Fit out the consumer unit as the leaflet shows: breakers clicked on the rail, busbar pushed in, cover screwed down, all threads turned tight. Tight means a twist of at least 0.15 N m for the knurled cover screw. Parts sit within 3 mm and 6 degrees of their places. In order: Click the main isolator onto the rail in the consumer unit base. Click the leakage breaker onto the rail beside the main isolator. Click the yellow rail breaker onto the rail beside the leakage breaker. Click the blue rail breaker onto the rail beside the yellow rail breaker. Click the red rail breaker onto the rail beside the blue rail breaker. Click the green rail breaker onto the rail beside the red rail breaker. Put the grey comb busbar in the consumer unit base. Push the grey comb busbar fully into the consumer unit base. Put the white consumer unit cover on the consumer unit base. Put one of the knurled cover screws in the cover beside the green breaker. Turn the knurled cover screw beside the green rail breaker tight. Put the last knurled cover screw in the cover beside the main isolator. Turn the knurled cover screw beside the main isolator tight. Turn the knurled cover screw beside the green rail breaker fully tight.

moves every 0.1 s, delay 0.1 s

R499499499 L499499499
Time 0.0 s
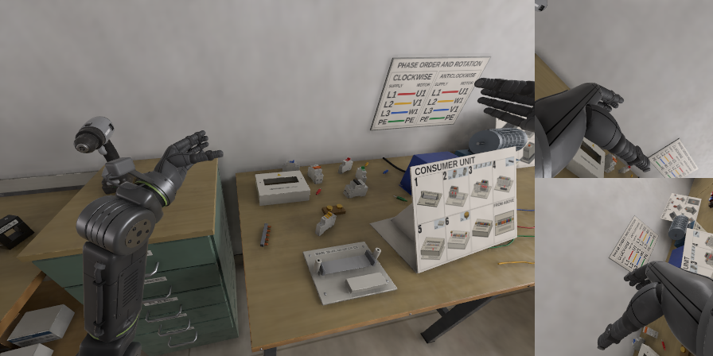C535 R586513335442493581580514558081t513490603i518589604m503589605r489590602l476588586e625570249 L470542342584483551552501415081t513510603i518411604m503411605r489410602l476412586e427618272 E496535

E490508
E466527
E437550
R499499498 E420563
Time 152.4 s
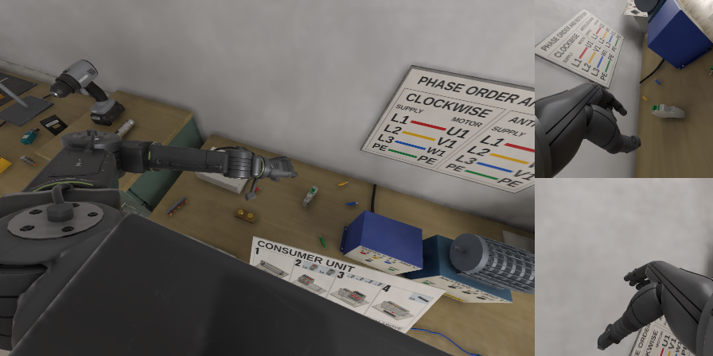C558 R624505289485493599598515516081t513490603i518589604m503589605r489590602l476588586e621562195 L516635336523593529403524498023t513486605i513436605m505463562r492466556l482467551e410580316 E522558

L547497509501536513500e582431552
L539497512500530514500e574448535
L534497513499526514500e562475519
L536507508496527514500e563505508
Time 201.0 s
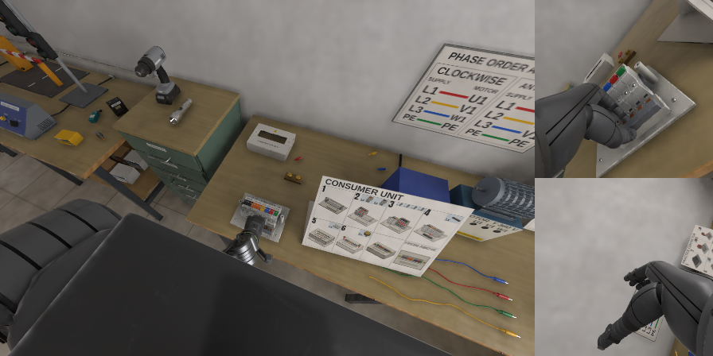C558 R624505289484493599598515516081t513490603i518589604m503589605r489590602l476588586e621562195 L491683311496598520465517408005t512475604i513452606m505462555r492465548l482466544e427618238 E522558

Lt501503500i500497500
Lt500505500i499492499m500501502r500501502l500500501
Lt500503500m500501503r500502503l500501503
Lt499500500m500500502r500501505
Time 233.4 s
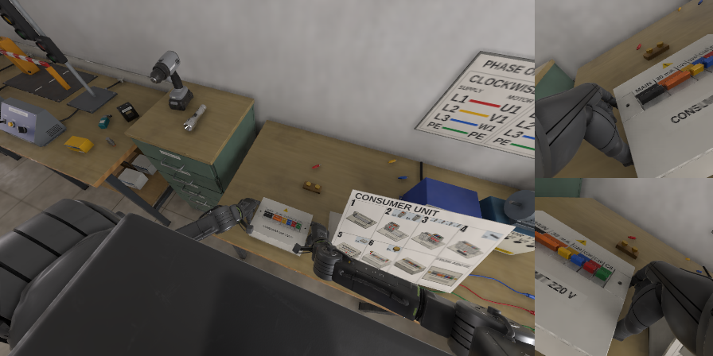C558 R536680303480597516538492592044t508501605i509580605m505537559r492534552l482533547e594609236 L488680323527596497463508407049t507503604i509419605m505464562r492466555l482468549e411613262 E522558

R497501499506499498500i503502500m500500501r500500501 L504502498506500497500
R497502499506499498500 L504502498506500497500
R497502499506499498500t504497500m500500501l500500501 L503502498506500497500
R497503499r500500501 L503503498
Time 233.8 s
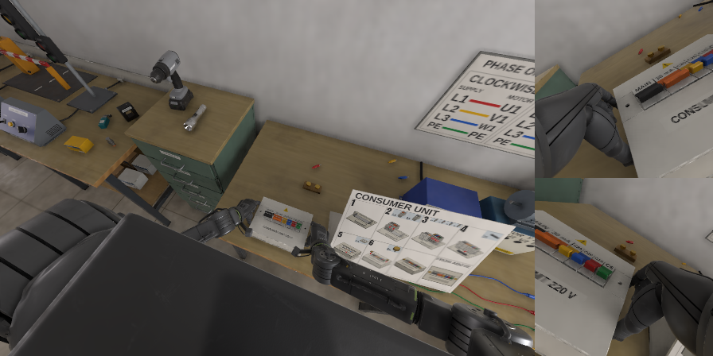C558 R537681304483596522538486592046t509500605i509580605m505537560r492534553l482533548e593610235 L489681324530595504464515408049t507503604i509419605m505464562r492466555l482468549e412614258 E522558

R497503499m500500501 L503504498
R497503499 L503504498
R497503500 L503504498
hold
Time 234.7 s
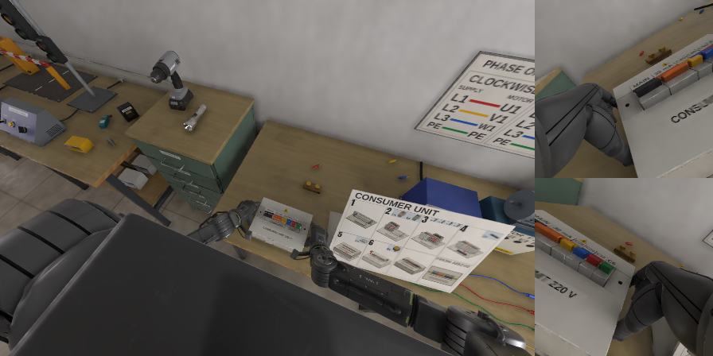C558 R537683304484595526537482591047t509500605i509581605m505537561r492534554l482533549e591611234 L489683324531595507464519409049t507503604i509418605m505464562r492466555l482468549e414615256 E522558

R500499499 L500500499
R503499497 L498499500
R506498496 L494499501
R508496495 L492497502
R507486496 L493486502e486491508
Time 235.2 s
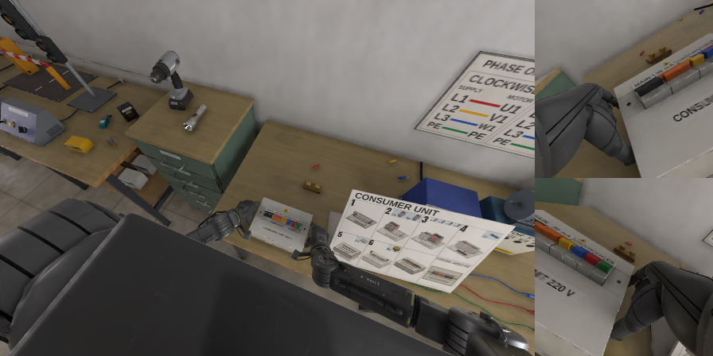C558 R537682303484595526537482591048t511498605i511581605m505537561r492534554l482533549e592611233 L488683324532595507464519409050t509503604i511419605m505464562r492466555l482468549e413615256 E522558

R505473498t501504500i501496500 L496474503t502496501i501503501e483489509
R503457505501501499500t501514501i501486501m500500499r500500499l500500499 L501461509502500501500t500491501i500508501m500500499r500500499
R503447514502501498500t500503500i500496500m500500501r500499501l500500501e516484510 L507456519504499503500t500498500i500501500m500500501r500500501l500500501
R503447530504501497500t500503500i500496500e510485520 L513467536508498507500t500495499i500504499
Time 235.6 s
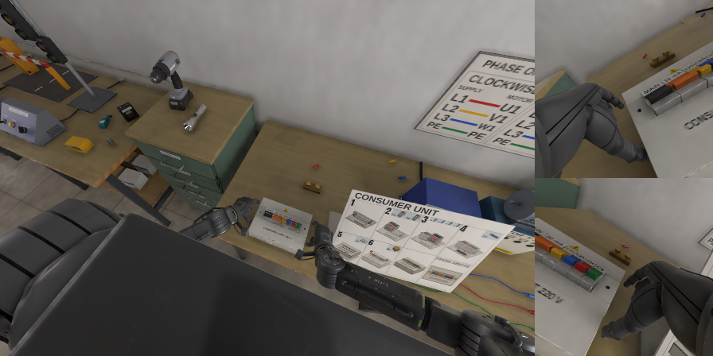C558 R539676303484595526537482591042t513502605i513576606m505537561r492534554l482533549e596608233 L487677326531595507464519409045t513500605i513422606m505464562r492466555l482468549e409612259 E522558

R505453545506501495500t500513499i500486499m500500499r500500499l500500499e503488529 L519483550510498509500t500492499i500508499
R506460556507501494500t500499500i500499500m500500501r500500501l500500501e496490534 L523497561510498511500t500490500i500510500
R507463561508502494500t500495499i500507499e493491536 L525503566507498512500t500494500
R509462562508502494500e493489536 L526504568501498513500t500495500i500505500m500500499r500500499
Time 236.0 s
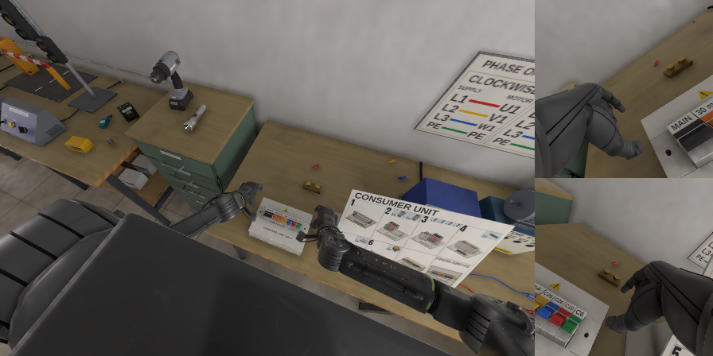C558 R541661315488594531537475590027t513512605i513565606m505537561r492534554l482533549e598604240 L491670340523596516463524410032t513491604i513430605m505464563r492466556l482468550e414615267 E522558

R511460559508502494500e494486534 L526505569494499513500t500501500i500502500m499500500r499500500
R517456555507502494500e499482531 L525505569488499513500t500497500i500503500m499500500
R522453550506502494500e503478527 L523505566485499512500t500499500i500503500m500500501
R529449543505502495500e509475522 L519507552486500509500t500493499i500508499m501500499r500500499l500500499
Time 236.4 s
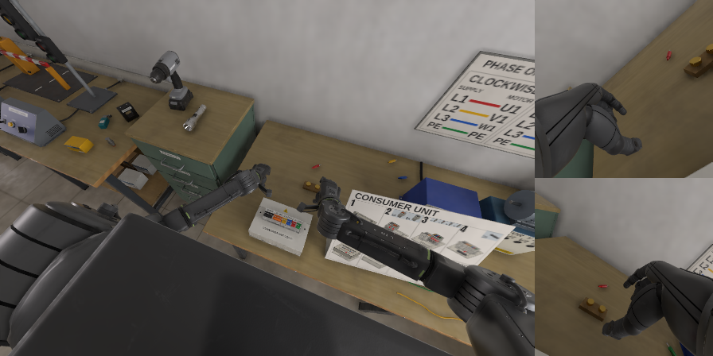C558 R546647336496592539537465586042t513502604i513577605m505537563r492534556l482533550e596598253 L500673364508599511462513408026t513488605i513435606m505464562r491466555l482468550e434615292 E522558

R534446537504501495500e514472516 L513509536490500506500t500499500i500502500m501500500r501500500l501500500
R538444529503501495500e519469511 L507507519t500499500i500499500
R541443522502501495500e522467506 L503504507498500502500
R543443518502502496500e523466503
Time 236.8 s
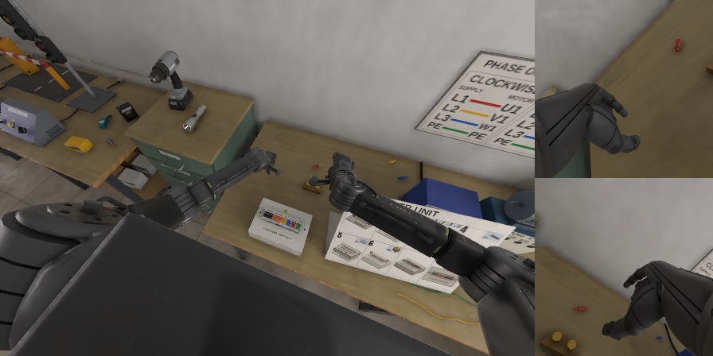C558 R556630348502591542536460584042t513502604i513577605m505537563r492534556l482533550e601589256 L503676375501600500462501408022t513485604i513438605m506464562r492466555l482468550e443612301 E522558

R545443516501502496500 L500500499
R547443513501502496500
R548444508501501496500
R550445500501501496500
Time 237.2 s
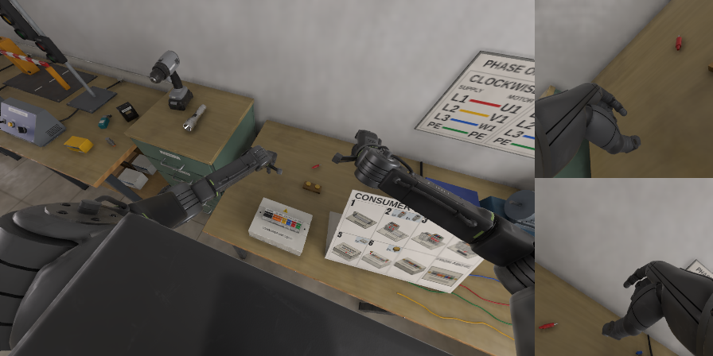C558 R569615353506590543536458583042t513502604i513577605m505537563r492534556l482533550e607581256 L504676375500600500461500408022t513485604i513437605m506464562r492466555l483468550e444612302 E522558

R551447491501501496500e525466479
R551450482501502496500e527467470
R551454474500502496500e526467465
R551458466500502496500
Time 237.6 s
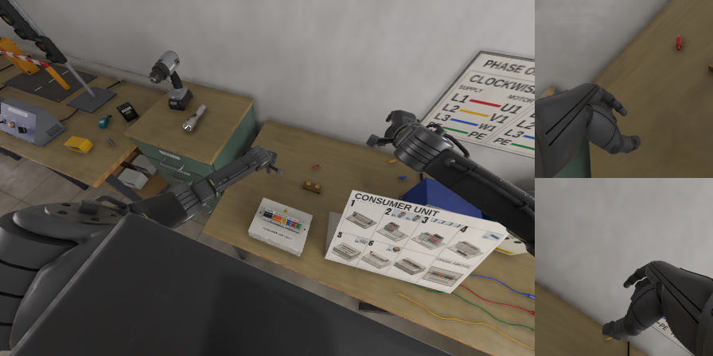C558 R585598352511589544535455582042t513502604i513577605m505537563r492534556l482533550e615570250 L504676375500600500462500408022t513485604i513437605m506464562r492466555l483468550e443612301 E522558

R550461461500501496500
R548464459500501496500
R546466459500501497500
R539471464499501497500
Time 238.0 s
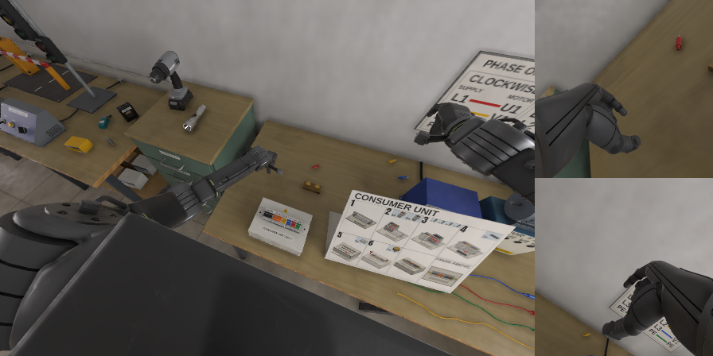C558 R601586341515589544534454582042t513502604i513577605m505537563r492534556l482533550e622562235 L504676375500600500461500408022t513485604i513437605m506464562r492466555l483468550e443612302 E522558

R531476471
R519485481
hold
hold
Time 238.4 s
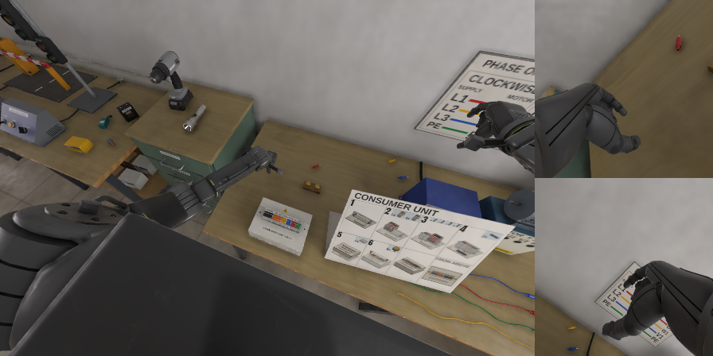C558 R612578331518588543534453582042t513502604i513577605m505537563r492534556l482533550e625556222 L504676375500600500462500408022t513485604i513437605m506464562r492466555l483468550e443612302 E522558

hold
hold
hold
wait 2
R498499499 L498500500
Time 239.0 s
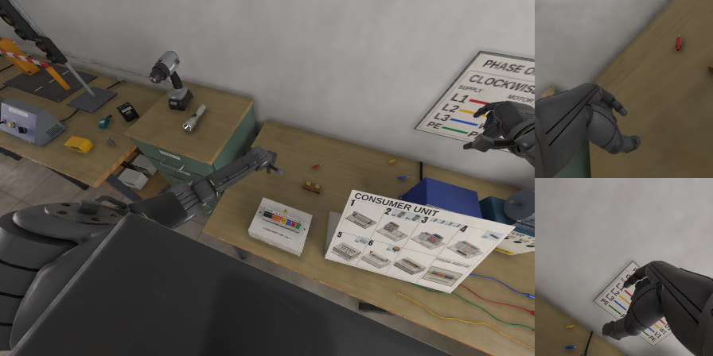C558 R613577330518589543534454582042t513502604i513577605m505537563r492534556l482533550e625556221 L504676375500600500462500408022t513485604i513437605m506464562r492466555l483468550e443612302 E522558

hold
hold
R498499499
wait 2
B500497500
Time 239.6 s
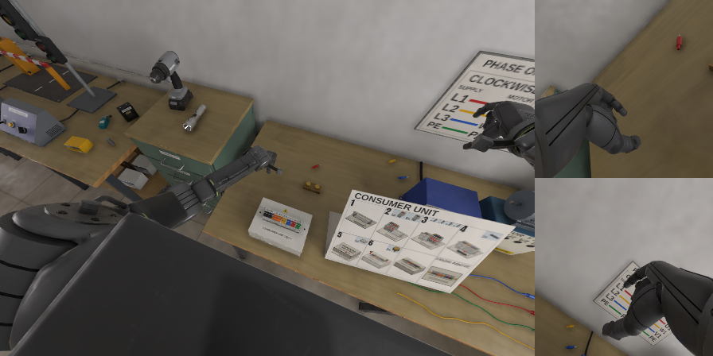C558 R613577330518589543534454582042t513502604i513577605m505537563r492534556l482533550e625556221 L503676375500600500462500408022t513485604i513437605m506464562r492466555l483468550e443612302 E522558

B500488500
B501474500
B501462501
B501453501
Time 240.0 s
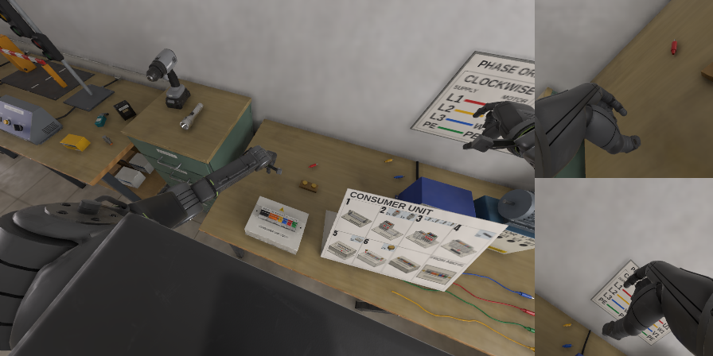C558 R614577330518589543534454582042t513502604i513577605m505537563r492534556l482533550e628556220 L505676375500600500461500408022t513485604i513437605m506464562r492466555l483468550e446612301 E522558

B501447500
B502445500
B502448501
B501454501
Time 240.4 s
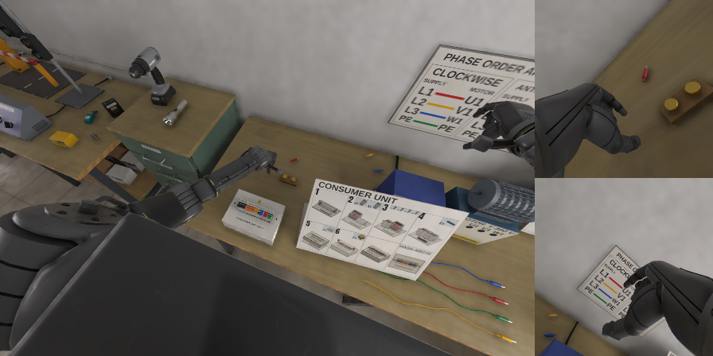C558 R612577330517589543534454582042t513502604i513577605m505537563r492534556l482533550e621556223 L503676376500600501462500408022t513485604i513437605m506464562r492466555l483468550e440612303 E522558

B501464500
B501476500
B500489500
hold
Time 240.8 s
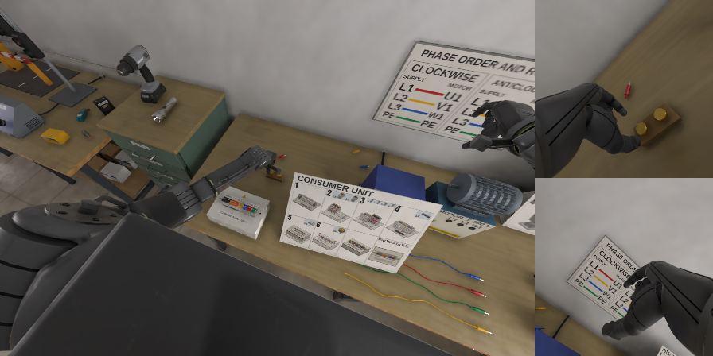C558 R612577331517589543534454582042t513502604i513577605m505537563r492534556l482533550e622556223 L502676376499600501462500408022t513485604i513437605m506464562r492466555l483468550e441612303 E522558

hold
hold
hold
hold
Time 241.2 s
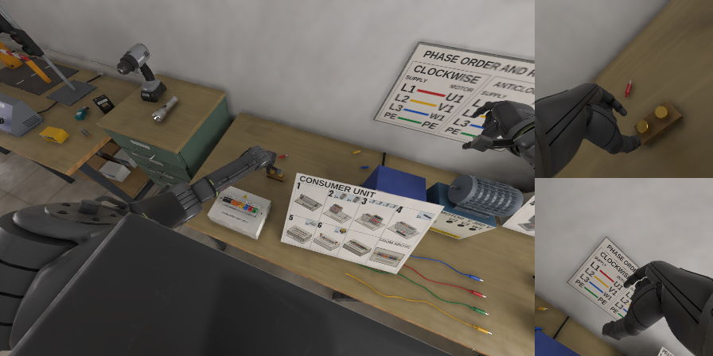C558 R613577330518589543534454582042t513502604i513577605m505537563r492534556l482533550e626556221 L504676375500600500461500408022t513485604i513437605m506464562r492466555l483468550e444612302 E522558

L503509499
R498499499 L504519499t500497500i500503500
L504526500500501500500t500495500i500505500
L502526500i500505500
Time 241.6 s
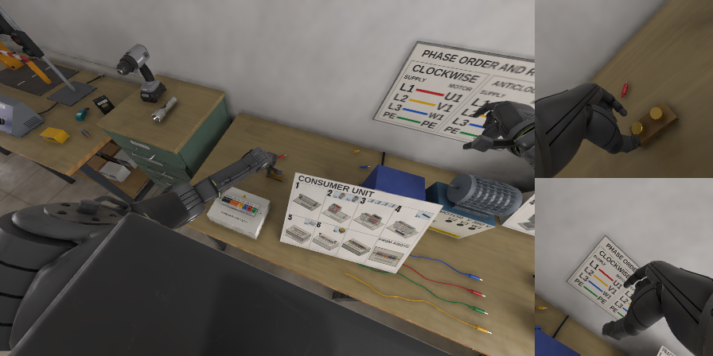C558 R613577330518589543534454582042t513502604i513577605m505537563r492534556l482533550e625556222 L504680376500600500461500408020t513484604i513438605m506464562r492466555l483468550e445612302 E522558

L501519499t500496500i500506500
Lt500496500i500506500
R499499499 Lt500496500i500506500
Lt500496500i501506500
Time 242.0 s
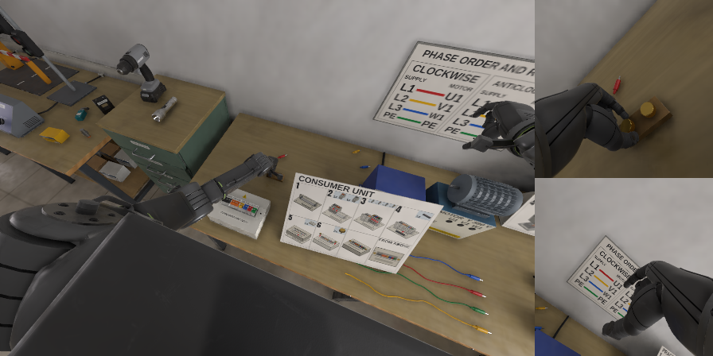C558 R612577330518589543534454582042t513502604i513577605m505537563r492534556l482533550e625556222 L505685375500600500461500408012t513479605i513445606m506464562r492466555l483468550e450612302 E522558

Lt500496500i501506500
Lt500496500i500501500
Lt500499500i500504499
Lt500494498i501509497m500500499r499500499l500500499
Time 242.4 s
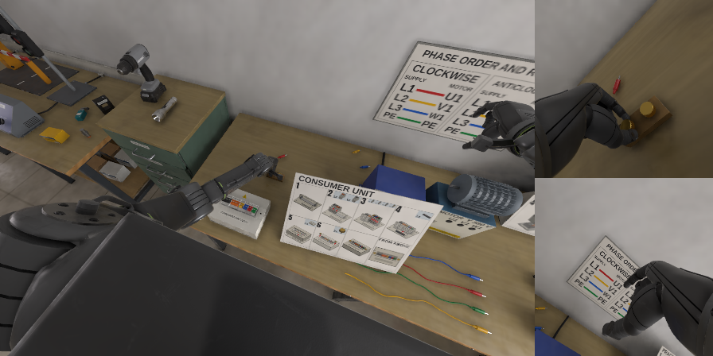C558 R613577330518589543534454582042t513502604i513577605m505537563r492534556l482533550e625556222 L505686375500600500461500408008t513476605i513447606m506464562r492466555l483468550e450612302 E522558

Lt500489496i502515495m500500497r499500498l500500498
Lt501485495i503517494r500500497
Lm500500497l501500498
Lm500500497r500500498l501500498
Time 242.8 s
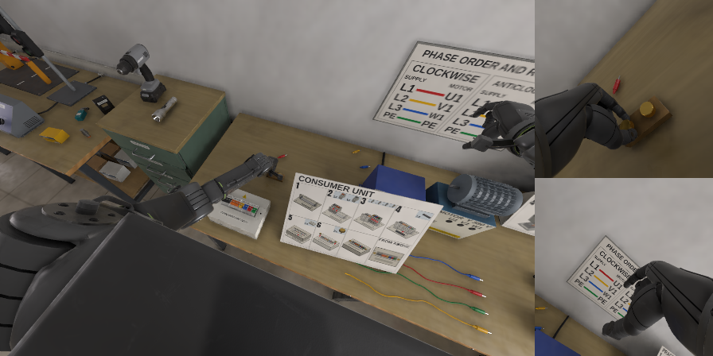C558 R612577330518589543534454582042t513502604i513577605m505537563r492534556l482533550e625556222 L505686375500600500461500408006t513475604i513449606m506464560r492466553l482467548e450612302 E522558

L499497499r500500498
L498487499t501488497i501514495m500500497r500500498l500500498
L495477497501500500500t501493498i500509497r500500498l500500498
L482471487506500498500t502495499i500507498m500500497r500500498
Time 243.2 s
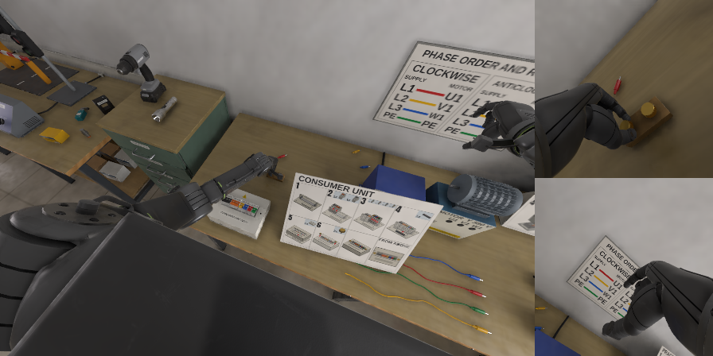C558 R612577330518589543534454582042t513502604i513577605m505537563r492534556l482533550e625556221 L505683375499600501461500408005t512475604i513450605m506463556r492467551l483467546e448612302 E522558

L467471476511500496500m500499498r500499498l500499499
L453475465515500495500t502492498i502508497
L446477460517500495500t501490498i502509497l500499499
L443479458514500496500t501488497i502511496m500500499r499499499
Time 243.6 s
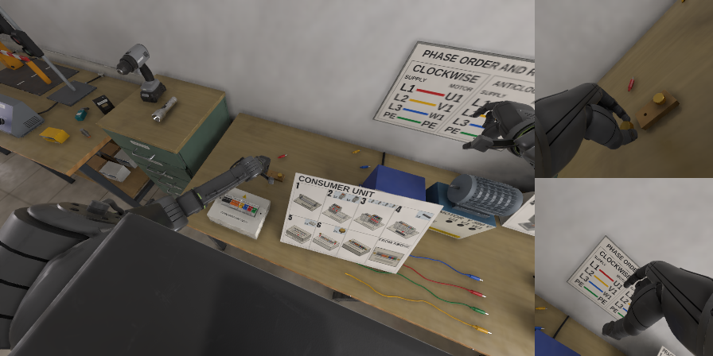C558 R612577330518589543534454582042t513502604i513577605m505537563r492534556l482533550e625556221 L495675369503599512461512409006t513475604i514450605m506462554r492466549l482467544e434615294 E522558

L443480458510500497500t501487496i501512496l500499499e437488453
L443481459504500499500t501486495i501513495r500499499e438478463
L443482459498500500500t502485495i502514495r500499499l500499499e439469474
L443482460491500502500i503515494r500499499
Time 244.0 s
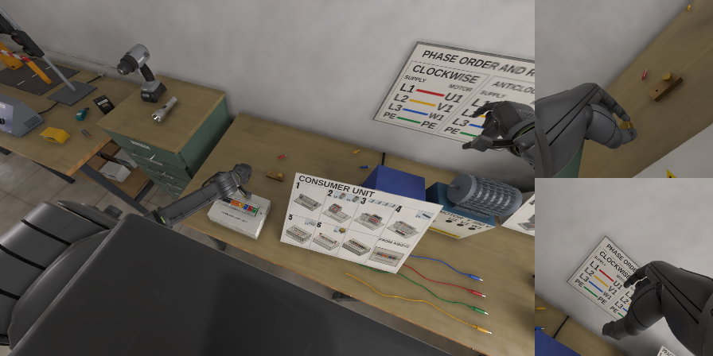C558 R613577330518589543534454582042t513502604i513577605m505537563r492534556l482533550e625556222 L478669357506597522462522410000t513469603i514456604m506463553r492465548l482465543e414613279 E522558

L444482461486500504500t500494498i501507497
L448486464483501505500t499506503i499494503m499501509r500502508l500502507
L459491470485501504500t499502503i499497503
L474495481t499500502i499499502
